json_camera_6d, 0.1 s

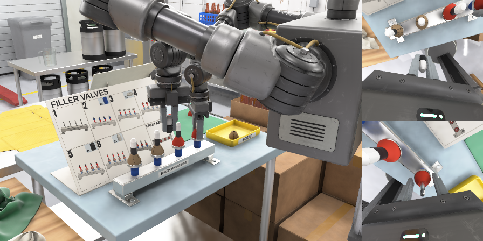R 56 41 1276, 0 93 37, -19 -36 91, 48. L -34 17 1059, 0 93 36, 97 -9 24, 17. Base. Camera 615, 0 -93 -36
{"right": {"position": [0.056, 0.041, 1.276], "rotation": [-0.982, 0.071, -0.173, -0.187, -0.360, 0.914], "gripper": 0.048}, "left": {"position": [-0.034, 0.017, 1.059], "rotation": [-0.252, -0.349, 0.902, 0.968, -0.087, 0.237], "gripper": 0.017}, "base": [0.000, 0.000, 0.000]}

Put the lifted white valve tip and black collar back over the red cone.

{"right": {"position": [0.056, 0.028, 1.271], "rotation": [-0.982, 0.072, -0.172, -0.186, -0.362, 0.913], "gripper": 0.055}, "left": {"position": [-0.034, 0.017, 1.059], "rotation": [-0.252, -0.350, 0.902, 0.968, -0.087, 0.237], "gripper": 0.008}, "base": [0.000, 0.000, 0.000]}
